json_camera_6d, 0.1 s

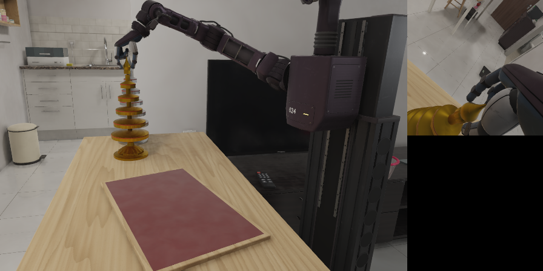R -261 -236 1011, -2 96 27, -96 6 -26, 16, tips 6 18 104, 19 56 106, 6 38 59, -8 35 53, -18 34 48. Base. Camera 372, 2 -96 -27
{"arm": {"position": [-0.261, -0.236, 1.011], "rotation": [0.268, 0.266, -0.926, -0.963, 0.058, -0.262], "gripper": 0.016, "thumb": [0.006, 0.018, 0.104], "index": [0.019, 0.056, 0.106], "middle": [0.006, 0.038, 0.059], "ring": [-0.008, 0.035, 0.053], "little": [-0.018, 0.034, 0.048]}, "base": [0.000, 0.000, 0.000]}

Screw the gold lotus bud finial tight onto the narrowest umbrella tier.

{"arm": {"position": [-0.261, -0.236, 1.011], "rotation": [0.268, 0.266, -0.926, -0.963, 0.058, -0.262], "gripper": 0.006, "thumb": [-0.003, 0.026, 0.104], "index": [0.026, 0.049, 0.105], "middle": [0.006, 0.038, 0.058], "ring": [-0.008, 0.035, 0.052], "little": [-0.018, 0.034, 0.048]}, "base": [0.000, 0.000, 0.000]}
